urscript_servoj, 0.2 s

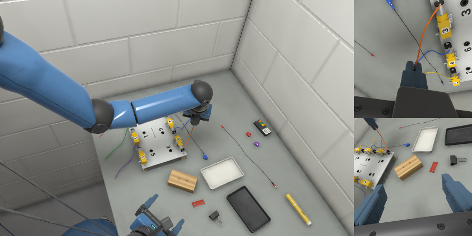R joints -21 -32 117 25 -32 164, 375 -49 163, 67 50 -55, 47 -86 -20, 94. L joints -2 23 73 -12 -88 -122, 607 247 134, 14 21 -97, -83 55 0, 2. Torso joints 830. Base. Camera 238 -298 983, 29 54 -79, 92 -38 8
servoj([-0.3656, -0.5527, 2.0498, 0.4303, -0.5643, 2.8654]) # right
rq_move(0) # right
servoj([-0.0299, 0.4017, 1.2715, -0.2139, -1.5366, -2.1315]) # left
rq_move(251) # left
set_torso([0.830])
set_base([0.000, 0.000, 0.0000])

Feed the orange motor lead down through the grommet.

servoj([-0.3666, -0.5531, 2.0501, 0.4287, -0.5639, 2.8671]) # right
servoj([0.0071, 0.4119, 1.3114, -0.1194, -1.6575, -2.0608]) # left
rq_move(255) # left
set_base([0.000, 0.000, 0.0001])
